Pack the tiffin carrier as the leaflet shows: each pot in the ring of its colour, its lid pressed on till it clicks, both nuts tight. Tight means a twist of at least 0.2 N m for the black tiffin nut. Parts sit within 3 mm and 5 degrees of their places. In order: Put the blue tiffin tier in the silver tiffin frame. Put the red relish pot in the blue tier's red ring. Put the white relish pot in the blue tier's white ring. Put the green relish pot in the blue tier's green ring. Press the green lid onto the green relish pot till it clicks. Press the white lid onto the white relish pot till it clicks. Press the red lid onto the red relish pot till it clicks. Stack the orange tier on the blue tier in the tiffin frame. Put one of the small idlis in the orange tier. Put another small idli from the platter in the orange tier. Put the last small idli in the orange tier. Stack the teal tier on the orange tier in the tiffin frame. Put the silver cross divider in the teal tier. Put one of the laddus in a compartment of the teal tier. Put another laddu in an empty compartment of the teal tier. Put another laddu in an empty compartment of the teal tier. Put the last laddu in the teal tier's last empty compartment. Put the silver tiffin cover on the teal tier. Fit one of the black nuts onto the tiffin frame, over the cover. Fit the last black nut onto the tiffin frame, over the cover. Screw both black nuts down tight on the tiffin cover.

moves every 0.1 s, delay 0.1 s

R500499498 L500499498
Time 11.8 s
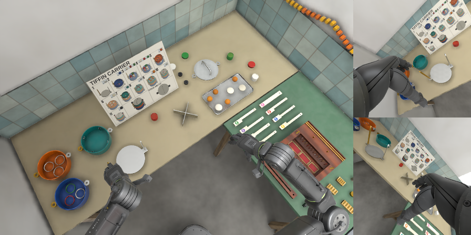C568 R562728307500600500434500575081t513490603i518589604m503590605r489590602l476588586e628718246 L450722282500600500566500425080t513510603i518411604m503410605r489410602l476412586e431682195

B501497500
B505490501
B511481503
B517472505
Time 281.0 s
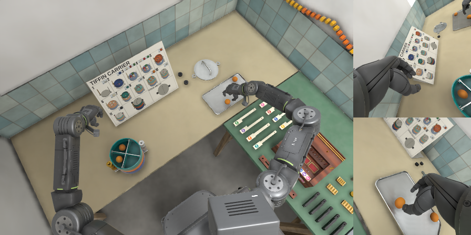C568 R571791396500600499416500555023t513514604i512563605m506536562r492534555l482533550e620708329 L421724338500600500481500402024t513479604i517443605m504442605r490442602l477440592e421700244

R500506498
hold
hold
hold
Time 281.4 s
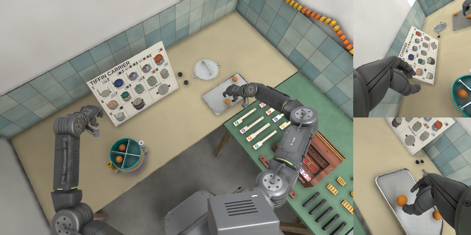C568 R572793396500600500417500556023t513514604i512563605m506536562r492534555l482533550e620709329 L421724337500600500481500402024t513479604i517443605m504442605r490442602l477440592e421700243

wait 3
R498498498
R497498498
hold
hold
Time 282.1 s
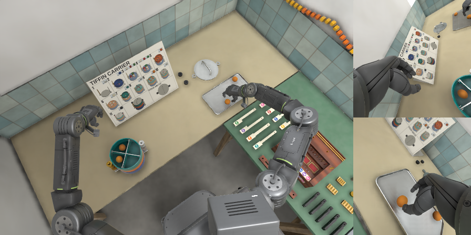C568 R571793396500600500417500556023t513514604i512563605m506536562r492534555l482533550e620709329 L421724337500600500481500402024t513479604i517443605m504442605r490442602l477440592e421700244

hold
R500500498t500499500i500502500
R500508498t500497500i500504500
R500516497500500499500
R500521497
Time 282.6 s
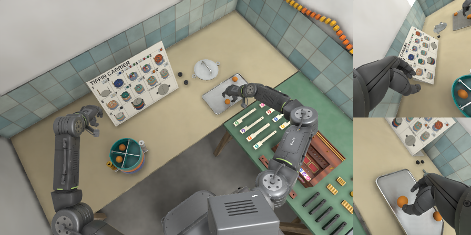C568 R571794396500600500417500555026t513513604i512566605m506536562r492534555l482533550e619710329 L421724337500600500481500402024t513479604i517443605m504442605r490442602l477440592e421700244

R501520498
R500514498
hold
hold
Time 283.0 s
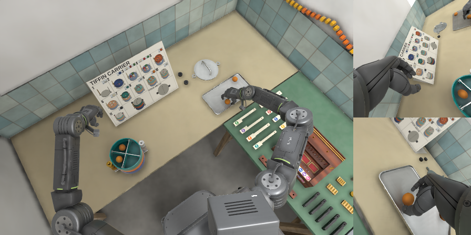C568 R571800396500600500417501555028t513512604i512567605m506536562r492534555l482533550e617713330 L421724338500600500481500402024t513479604i517443605m504442605r490442602l477440592e421700244

hold
hold
Rt500505500i500495500
hold
Rt500505500i500495500
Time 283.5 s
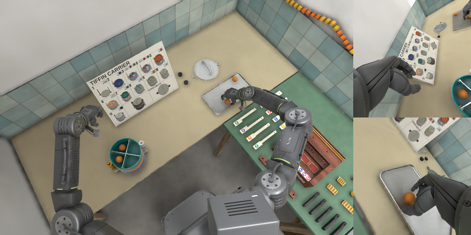C568 R571801395501600500417501555024t513514604i512565605m506536562r492534555l482533550e617714330 L421724337500600500481500402024t513479604i517443605m504442605r490442602l477440592e421700244

Rt500504500i500495500
Rt500503500
Rt500503500i500496500
Rt500503500i500496500
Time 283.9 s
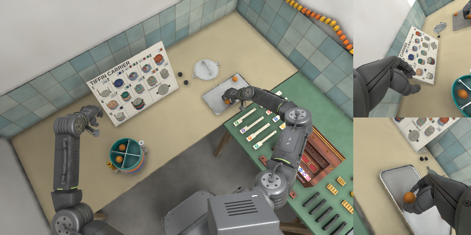C568 R571801395501600500417501555017t513518604i512559605m506536562r492534555l482533550e617714330 L421724337500600500481500402024t513479604i517443605m504442605r490442602l477440592e421700244

Rt500501500i500495500
Rt500503499i501497499
Rt500508498i501493498m500500498r500500498l500500498
R500496499t500509498i501493498m500500497
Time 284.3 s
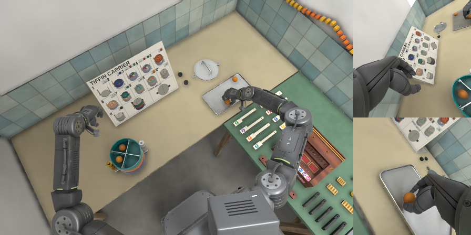C568 R571801395501600500417501555015t513519604i513557605m506536562r492534555l482533549e617714330 L421724337500600500481500402024t513479604i517443605m504442605r490442602l477440592e421700244

R500491499t501509499r500500497l501500498
R499480498i501492499m500500497l501500498
R498467497500499500500r500500498e509480498
R491456492500498500500i501492498m500500497r500500498l500500498
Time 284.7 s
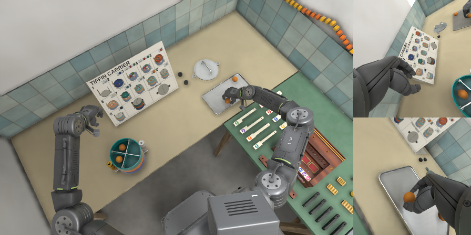C568 R571796395501600500417501555015t513520604i513558605m506536558r492534552l483533547e619710329 L421724338500600500481500402024t513479604i517443605m504442605r490442602l477440592e421700244

R480450485500495500500
R468454476500492500500m500500497r500500498l500500498
R457463468500489500500
R449474462500487500500m500500498r500501498l500501498
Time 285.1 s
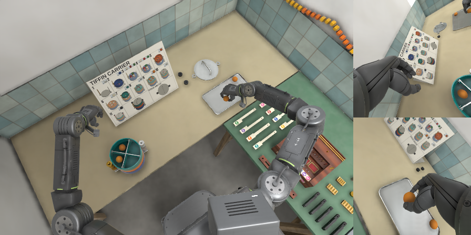C568 R562781389501600500413500549015t513520604i513557605m506537555r492534550l482533545e623703327 L421724337500600500481500402024t513479604i517443605m504442605r490442602l477440592e421700244

R444481459499485500500
R443485458499485501500
R442486458500485501500m500501499r500501499l500501499e483496513
R443487457500485501500
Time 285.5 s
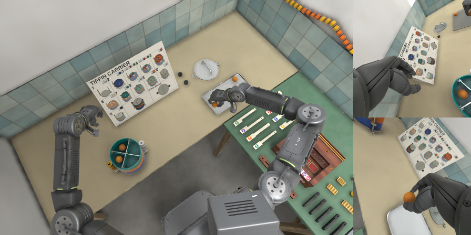C568 R544776377501600500406501534015t513520604i513557605m506537553r492535548l482534543e621702329 L421724338500600500481500402024t513479604i517443605m504442605r490442602l477440592e421700244

R443487457500485500500
R443487457500485500500
R443487458500485500500r499501499l500501500
R443487458500485501500e464496519
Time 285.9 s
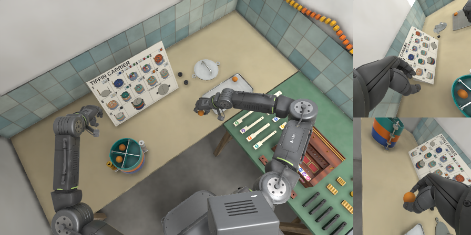C568 R525772363501600500402501518015t513520604i513557605m506537553r492535547l482535543e613701334 L421724337500600500481500402024t513479604i517443605m504442605r490442602l477440592e421700244

R443487458499485501500
R443487457499485500500
R443487457500486500500
R443487457500486500500
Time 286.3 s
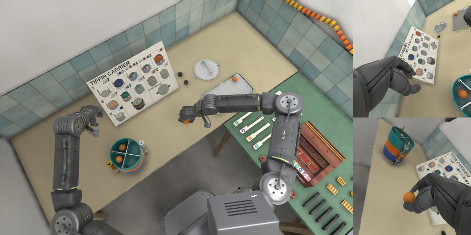C568 R507768350501600500400501501015t513520604i513557605m506537553r491536547l481535543e599700340 L421724337500600500481500402024t513479604i517443605m504442605r490442602l477440592e421700243

R444487458500486501500e448497512
R444488458500485501500e443496510
R444487458500485501500
R444488458500485501500
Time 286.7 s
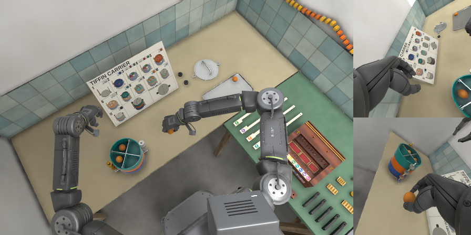C568 R488765336501600500401501485015t513520604i513557605m506537553r491536547l481535543e582699344 L421724337500600500481500402024t513479604i517443605m504442605r490442602l477440592e421700243

R443487458500485501500
R444487458500485501500
R444487458500486501500e438502491
R444488458500486500500e436501486
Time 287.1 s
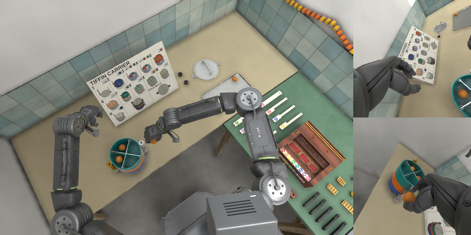C568 R469760323500600500405500468015t513520604i513557605m506537553r491536547l481535543e562699343 L421724337500600500481500402024t513479604i517443605m504442605r490442602l477440592e421700244

R444488458500486501500e437503482
R448493460500486501500e441507479
R455501465500488501500
R467510474500491501500
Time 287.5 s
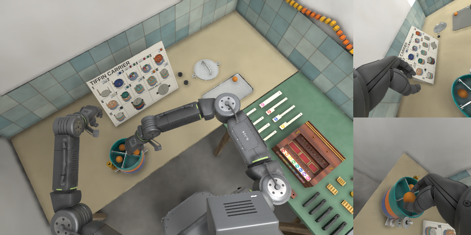C568 R452758310501600500411501454015t513520604i513557605m506537553r491536547l481535543e543700337 L420724337500600500481500402024t513479604i517443605m504442605r490442602l477440592e421700243

R480518484
R492519493
hold
hold
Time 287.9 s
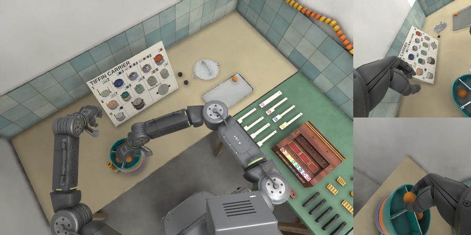C568 R446764306500600500414500450015t513520604i513557605m506537553r491536547l481535543e537705333 L420724337500600500481500402024t513479604i517443605m504442605r490442602l477440592e421700243

hold
hold
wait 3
R503500500
hold
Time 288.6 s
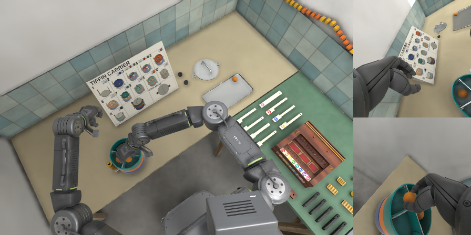C568 R446764306500600500413500450015t513520604i513557605m506537553r491536547l481535543e537705333 L420724337500600500481500402024t513479604i517443605m504442605r490442602l477440592e421700243

R503500500
hold
R502499500
hold
hold
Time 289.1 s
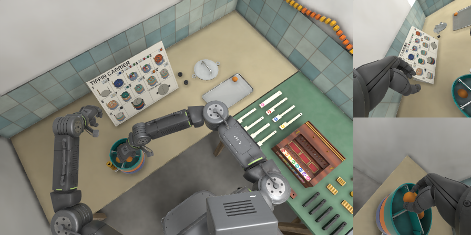C568 R447764307500600500413500450015t513520604i513557605m506537553r491536547l481535543e537705333 L420724337500600500481500402024t513479604i517443605m504442605r490442602l477440592e421700243

R502502499
R502505498
R502510497
R501515497
R501520498
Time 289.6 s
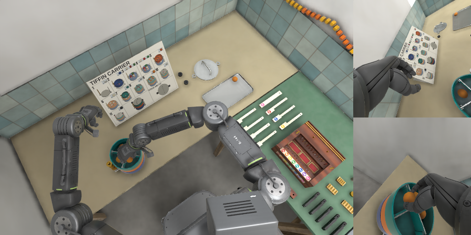C568 R447767306500600500413500450015t513520604i513557605m506537553r491536547l481535543e537707333 L420724337500600500481500402024t513479604i517443605m504442605r490442602l477440592e421700243

R501524499
R502522499e497512496
R502517499
hold
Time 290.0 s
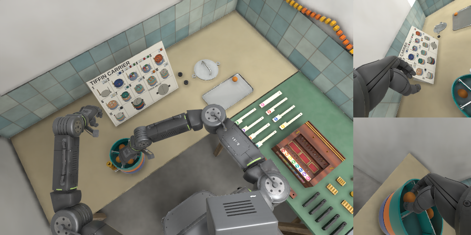C568 R447774306500600500413500450015t513520604i513557605m506537553r491536547l481535543e537711332 L420724337500600500481500402024t513479604i517443605m504442605r490442602l477440592e421700243

hold
hold
hold
R501500500t500504499i500496499
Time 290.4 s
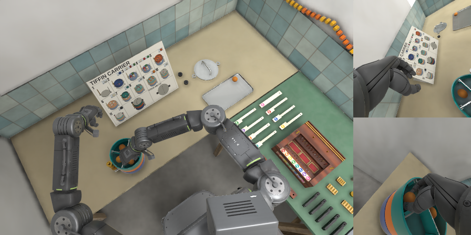C568 R447775306500600500413500450015t513520604i513557605m506537553r491536547l481535543e536711332 L420724337500600500481500402024t513479604i517443605m504442605r490442602l477440592e421700243

Rt501500500i500499500
Rt500499500i500501500
Rt500499500i500502500
Rt500498500i500502500
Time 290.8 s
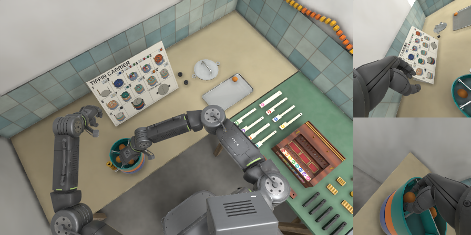C568 R447776306500600500413500450018t513518605i512559605m506537553r491536547l481535543e536711332 L420724337500600500481500402024t513479604i517443605m504442605r490442602l477440592e421700243

Rt500497500i500503500
Rt500497500i500504500
Ri500504500
Rt499497500i500504500
hold
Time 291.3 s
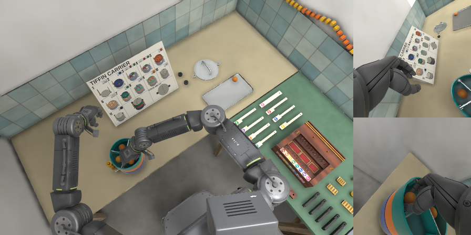C568 R447776306500600500413500450022t513516604i513562605m506537553r491536547l481535543e536711332 L420724337500600500481500402024t513479604i517443605m504442605r490442602l477440592e421700243

R501497499i500503500
R501493499
R501486499t499498500
R501479500
R501471500
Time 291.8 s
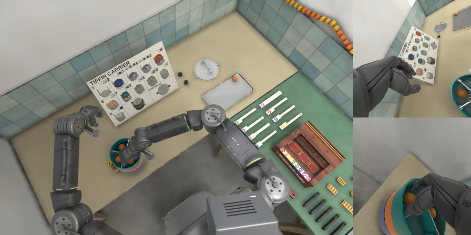C568 R447773306500600500413500450024t513514604i513563605m506537553r491536547l481535543e537709332 L420724337500600500481500402024t513479604i517443605m504442605r490442602l477440592e421700243

R501463499t500501500i499500500m500500501r500499501l500499501
R502462499i500499500m500499505l501498502
R502468499m500500505r500499505l500499503e499483502
R502478499t500501500m500500505r500499504l501498504e499487501
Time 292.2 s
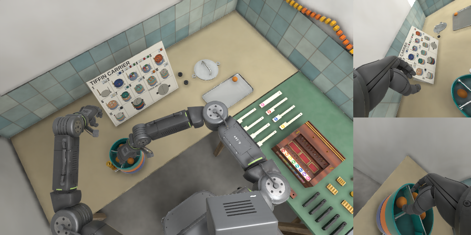C568 R447762306500600500413500450024t513514604i512564605m506537556r491535548l482534544e538703334 L420724337500600500481500402024t513479604i517443605m504442605r490442602l477440592e421700243

Rm499500505l501499504
Rr501499503
Rl500500502
Rm500500501r500500502
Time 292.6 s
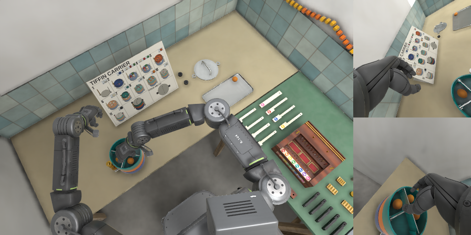C568 R447758306500600500413500450023t513515604i513564605m505537562r492534554l482533548e538701334 L420724337500600500481500402024t513479604i517443605m504442605r490442602l477440592e421700243

Rr500500502l500500501
Rl500500501
Rr500500501 B504498501
B511495504
B519492508
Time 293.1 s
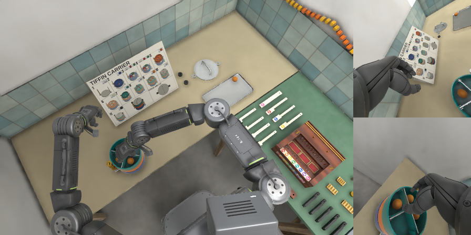C568 R446758307500600500414500449023t513515604i513564605m505537562r492534555l482533550e537701336 L420723338500600500482500402024t513479604i517443605m504442605r490442602l477440592e421700245

B527490511
B534487513
B540484515
B545482517
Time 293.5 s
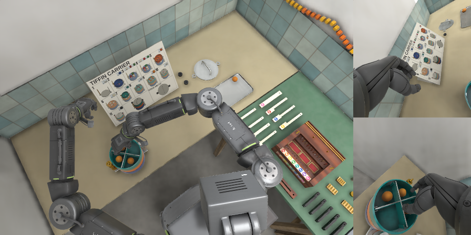C568 R439758318500600500416500446023t513515604i513564605m505537562r492534555l482533550e529701350 L412724349500600500486500401024t513479604i517443605m504442605r490442602l477440592e416700255

B548481518
B550481519
B551480520
B551480520
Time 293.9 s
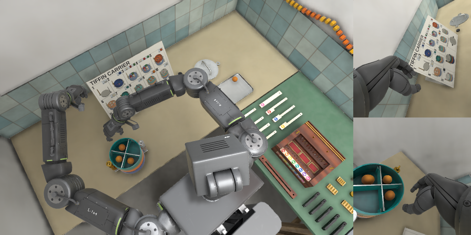C568 R429758335500600500419500441023t513515604i513564605m505537562r492534555l482533550e516701372 L399724363500600500491500400024t513479604i517443605m504442605r490442602l477440592e409700270

B549481519
B546482517
B542483516
B536486514
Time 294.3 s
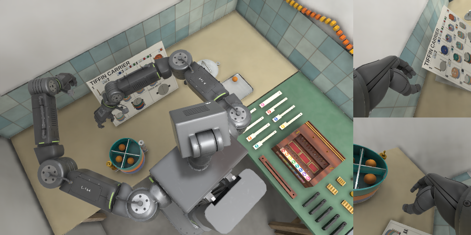C568 R418758350500600500422500437023t513515604i513564605m505537562r492534555l482533550e503701391 L387724377500600500497500400024t513479604i517443605m504442605r490442602l477440592e402700283

B530488512
B523491509
B515494506
B507497502
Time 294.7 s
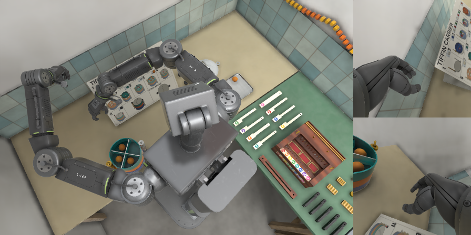C568 R411758357500600500424500435023t513515604i513564605m505537562r492534555l482533550e496701401 L380724383500600500500500400024t513479604i517443605m504442605r490442602l477440592e397700290

hold
hold
hold
hold
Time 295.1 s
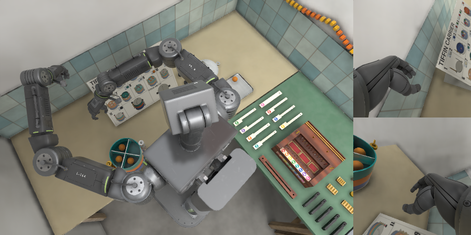C568 R412758357500600500424500435023t513515604i513564605m505537562r492534555l482533550e496701401 L380723383500600500500500400024t513479604i517443605m504442605r490442602l477440592e397700291

hold
hold
hold
hold
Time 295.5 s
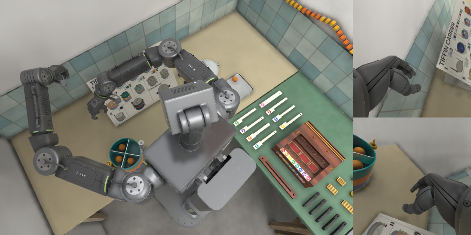C568 R411758357500600500424500435023t513515604i513564605m505537562r492534555l482533550e496701401 L380724383500600500500500400024t513479604i517443605m504442605r490442602l477440592e397700291

R510500503500501500500t500496500i500504500 L495499493500497500500
R520502508500503500500 L487499485500494500500
R536505515500506500500 L474500473500488500500
R550507520500509500500 L464499462500483500500
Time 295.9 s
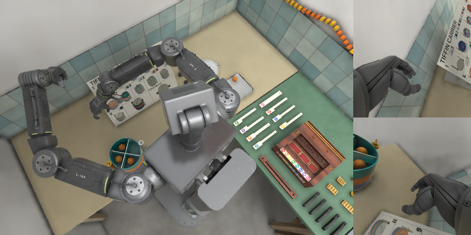C568 R416759359500600500422500437028t513512604i513567605m505537562r492534555l482533550e500700405 L376724379500600500505500400024t513479604i517443605m504442605r490442602l477440592e396700287

R561508524500510500500e554492531 L457499455500480500500
R566509526500511500500e559492529 L455499453500479501500
R568509527499511500500e563495525 L461499460500482501500
R569510528499511499500e567498521 L470499470500486501500
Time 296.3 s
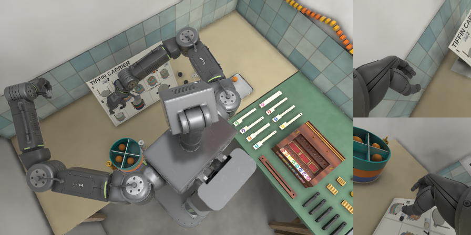C568 R436762368499600500415499447028t513511604i513567605m505537562r492534555l482533550e519698415 L361724365500600500527500404024t513479604i517443605m504442605r490442602l477440592e394700276

R569510528499511499500e570501516 L483498482
R569510528500511499500e573502511
R569510528500511499500e575504505
R569510527500511499500e577503499
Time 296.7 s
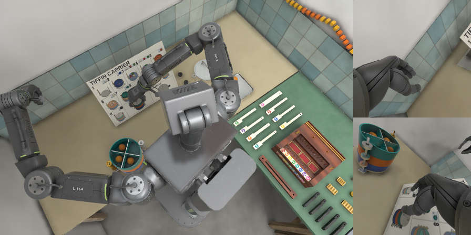C568 R458765377499600500409499458028t513511604i513567605m505537562r492534555l482533550e543698419 L357724361500600500534500406024t513479604i517443605m504442605r490442602l477440592e394700273

R568510527500512499500
R568510527500512499500
R568510528500511499500
R568510528500511499500
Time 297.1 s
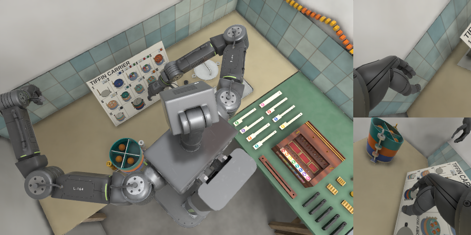C568 R480768386499600500404499471028t513511604i513567605m505537562r492534555l482533550e569700415 L357724360500600500534500406024t513479604i517443605m504442605r490442602l477440592e394700273

R568510528500511499500
R568510527500512499500
R568510528500512499500
R568511527500512499500 L500500499
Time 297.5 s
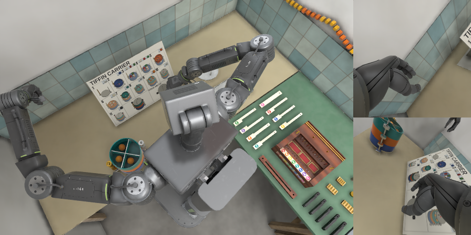C568 R502771396499600500401499483028t513511604i513567605m505537562r492534555l482533550e594701402 L357724361500600500534500406024t513479604i517443605m504442605r490442602l477440592e394700273

R568510528500511499500
R568510528500511499500e544498446
R569510529500511499500
R569510528500511499500
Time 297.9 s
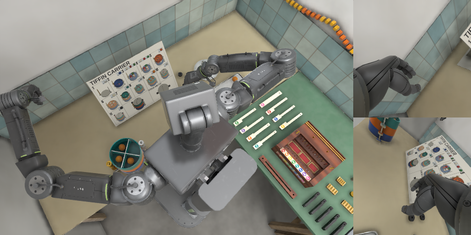C568 R523775405499600500400499496028t513511604i513567605m505537562r492534555l482533550e610700384 L357724361500600500534500406024t513479604i517443605m504442605r490442602l477440592e394700273

R569510527500512499500
R568510527500512499500e519503459
R568510528500512499500e515508463
R567510528501511500500
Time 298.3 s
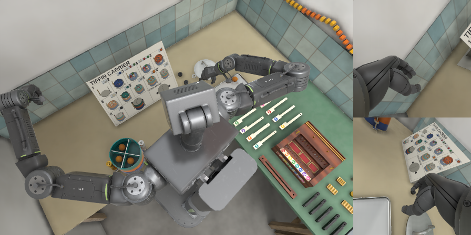C568 R545778415499600500400499509028t513511604i513567605m505537562r492534555l482533550e617701370 L357724361500600500534500406024t513479604i517443605m504442605r490442602l477440592e394700273

R568510528501511500500
R567509527501511500500
R567509527500512499500
R565510526500512499500
